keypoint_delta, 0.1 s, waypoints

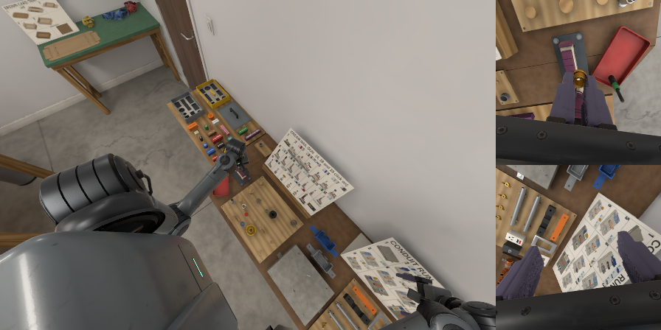R 514 664 -170, 0 100 0, 20 0 98, 94. L -48 812 343, 1 100 -1, -96 0 -29, 14. Base. Camera 1053, 0 91 40, 100 0 0

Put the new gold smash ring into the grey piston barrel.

R500500500 L473456558506501501490501504 B500500500
